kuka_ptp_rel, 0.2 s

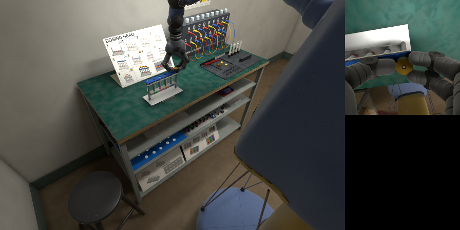R joints 107 29 -110 110 -75 10 -84, 715 -93 941, 0 0 -100, -30 -96 0, 16, tips 0 -21 158, 15 18 160, -15 18 160. Torso joints 668. Base. Camera 26 554 1474, 54 -49 -68, -67 -74 -1

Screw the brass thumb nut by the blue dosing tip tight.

PTP_REL {A1 -1.45, A2 0.45, A3 2.05, A4 -0.35, A5 -1.72, A6 -0.61, A7 20.77}
GRIP(1.0)
SET_index({index_x 0.0, index_y -1.0, index_z -0.1})
